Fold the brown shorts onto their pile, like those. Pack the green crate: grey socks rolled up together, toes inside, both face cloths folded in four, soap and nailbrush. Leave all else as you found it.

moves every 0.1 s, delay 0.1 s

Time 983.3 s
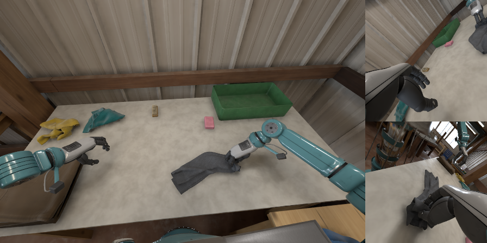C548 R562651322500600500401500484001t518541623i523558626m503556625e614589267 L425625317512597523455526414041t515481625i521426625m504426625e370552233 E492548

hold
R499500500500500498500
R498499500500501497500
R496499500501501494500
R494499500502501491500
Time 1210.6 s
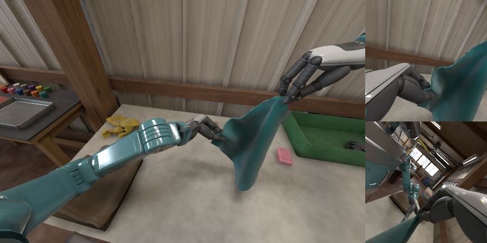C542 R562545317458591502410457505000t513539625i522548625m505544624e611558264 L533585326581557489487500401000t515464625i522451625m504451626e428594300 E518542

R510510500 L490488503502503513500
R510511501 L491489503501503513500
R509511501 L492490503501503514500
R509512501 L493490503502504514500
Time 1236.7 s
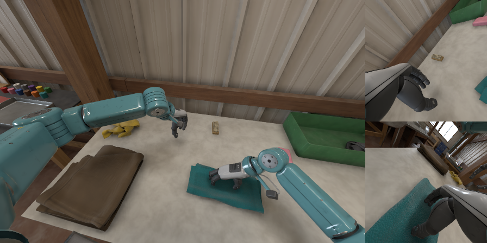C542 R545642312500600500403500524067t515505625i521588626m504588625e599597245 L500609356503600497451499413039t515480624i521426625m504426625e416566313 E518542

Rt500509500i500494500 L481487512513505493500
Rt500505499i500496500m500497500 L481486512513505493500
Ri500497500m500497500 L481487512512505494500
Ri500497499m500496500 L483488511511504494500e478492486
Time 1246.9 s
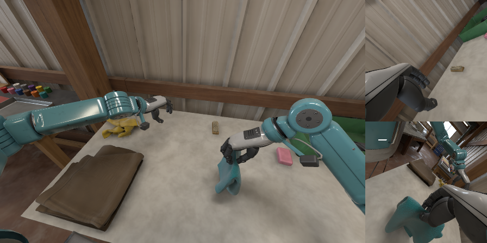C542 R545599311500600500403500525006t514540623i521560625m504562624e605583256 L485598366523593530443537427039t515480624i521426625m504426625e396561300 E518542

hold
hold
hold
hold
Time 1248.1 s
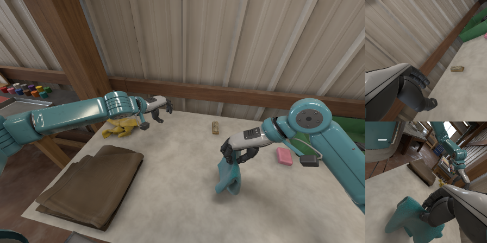C542 R545599311500600500403500525006t514540623i521560625m504562624e605583256 L485598366523593530443537427039t515480624i521426625m504426625e396561300 E518542

hold
hold
hold
hold
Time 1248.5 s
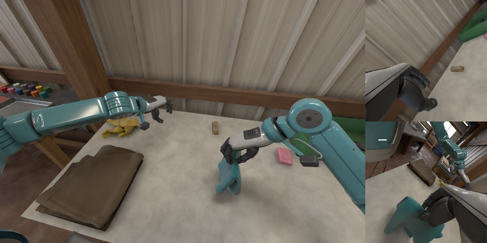C542 R545599311500600500403500525006t514540623i521560625m504562624e605583256 L485598366523593530443537427039t515480624i521426625m504426625e396561300 E518542

R503499500500502500500
R507499499500504500500
R514500498500508500500
R521500497500511500500
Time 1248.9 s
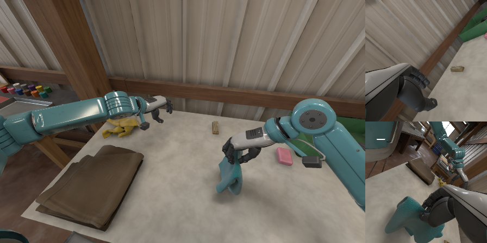C542 R548599311500600500405500531006t514540623i521560625m504562624e607583254 L485598366523593530443538427039t515480624i521426625m504426625e396561300 E518542

R527499497500514500500
R530498497500516500500i499488496
R531498496500518500500
R531499496500518500500t504515495
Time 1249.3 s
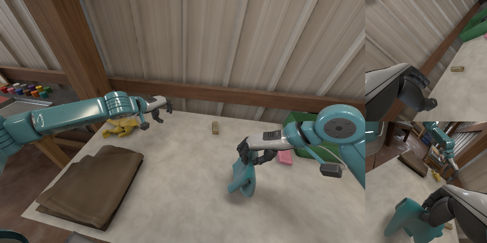C542 R560598310500600500414500552006t513540623i521559625m504562624e614583245 L485598366523593530443538427039t515480624i521426625m504426625e396561300 E518542

R531499496500517500500
R531499496499517500500m501495498
R532499496500517500500t505515494i499488496m501494498
R532499497500517500500
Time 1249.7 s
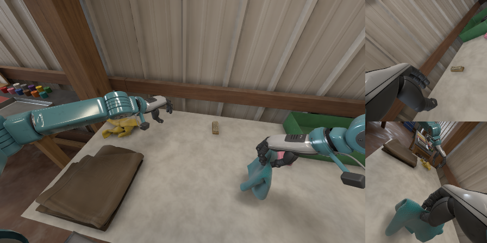C542 R573598308500600500430500571005t512540623i521559625m504562625e620582236 L485598366523593530443538427039t515480624i521426625m504426625e396561300 E518542

R531499496500517500500
R531499496500517499500t505516494
R531500496501517499500
R531500496501517500500
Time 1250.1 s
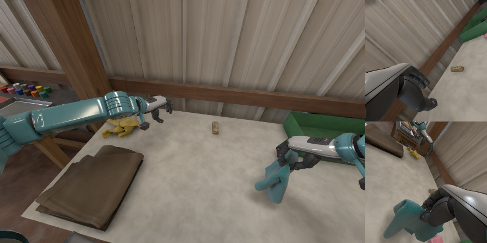C542 R586598306500600500450500586005t511540623i521558625m505562625e625579227 L485598366523593530443538427039t515480624i521426625m504426625e396561300 E518542

R530500496501518500500
R530500496501518500500i499488496
R530501496501517500500
R531501496501517500500m500493498
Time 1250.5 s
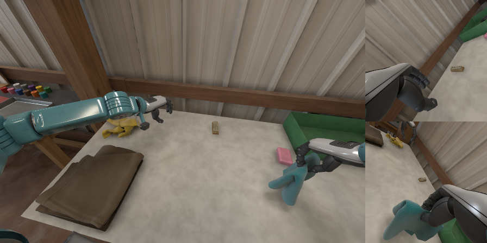C542 R599598305500600502473498596005t510540623i521557625m505562625e628577218 L485598366523593530443538427039t515480624i521426625m504426625e396561300 E518542

R530501496501517499500i499489495
R530500496501517499500t507517494
R530500496501517500500i499489495
R531501496501517500500
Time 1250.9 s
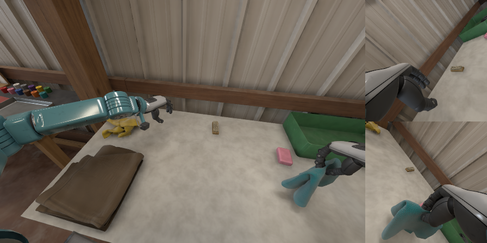C542 R612598303501600503498497600004t509540623i521557625m505562626e630574211 L485598366523593530443538427039t515480624i521426625m504426625e396561300 E518542

R530501496501518500500m500493497
R530501496501518499500
R530500496501517499500
R531500496501517499500
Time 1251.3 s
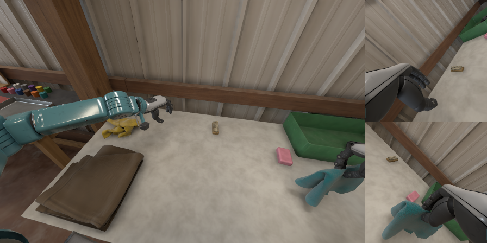C542 R625598301502600504523495597004t509540623i521556625m505562626e630572207 L485598366523593530443538427039t515480624i521426625m504426625e396561300 E518542

R531501496501517500500
R529501496501517500500
R526500497501516500500
R523500497501514499500
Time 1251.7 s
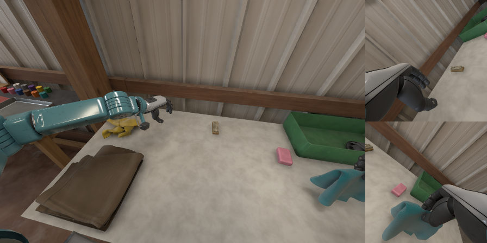C542 R637599300503600505545494589003t508540623i521556625m505562626e631571206 L485598366523593530443538427039t515480624i521426625m504426625e396561300 E518542

R517501498501510499500
R511501499500506500500
hold
R501499500
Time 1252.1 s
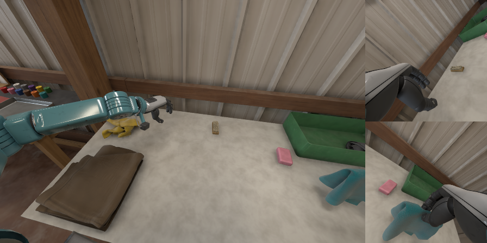C542 R642599299503600505554494584003t508541623i521556625m505562626e631572206 L485598366523593530443537427039t515480624i521426625m504426625e396561300 E518542

hold
hold
hold
hold
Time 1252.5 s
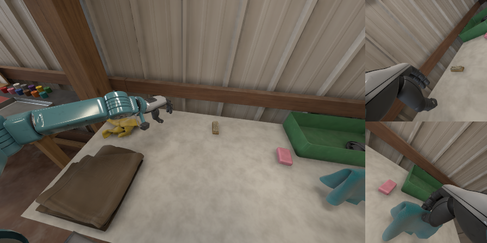C542 R642599299503600505554494584003t508541623i521556625m505562626e631571206 L485598366523593530443537427039t515480624i521426625m504426625e396561300 E518542

B500498501
B500492507
B499480518
B499467529
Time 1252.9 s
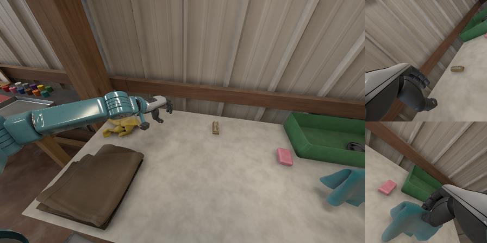C542 R642598299504600505554494584003t508540623i521556625m505562626e631571205 L486598366523593530443538427039t515480624i521426625m504426625e396561300 E518542

B499455539
B500446546
B500440551
B500438554
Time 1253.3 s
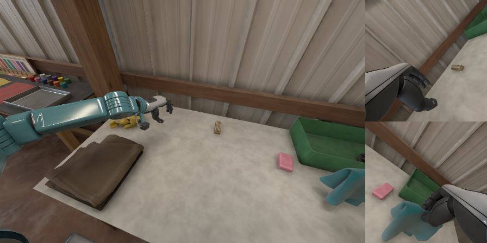C542 R642599299504600505554494584003t508540623i521556625m505562626e631571206 L485598366523593530443538427039t515480624i521426625m504426625e396561300 E518542

R500501500501500500500 B500439554
R500500500 B500443551
B500449545
B499458536
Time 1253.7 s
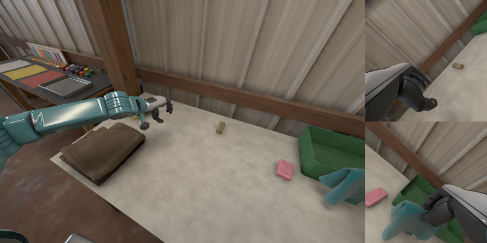C542 R642599299503600506554493584004t509540623i521557625m505562626e630571206 L485598366523593530443538427039t515480624i521426625m504426625e395561300 E518542

B499470526
B500483515
hold
hold
